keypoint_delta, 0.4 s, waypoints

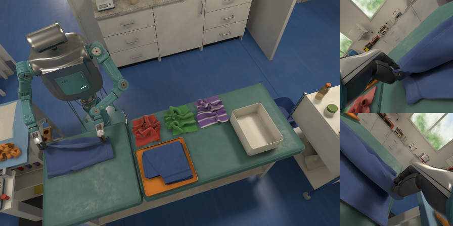R -998 1471 695, 11 96 -26, 35 -28 -90, 0, tips 16 41 123, 22 52 126, 2 47 124. L -582 1494 747, 10 96 -26, -34 28 90, 0, tips 18 -41 123, 22 -55 126, 3 -47 123. Base. Camera 2253, -6 84 54, 100 7 0

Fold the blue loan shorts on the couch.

R496519512500498496500498496t503530485i497477489m503491495 L498509506501500498501500498t501473486i497525488m502506496 B500500500
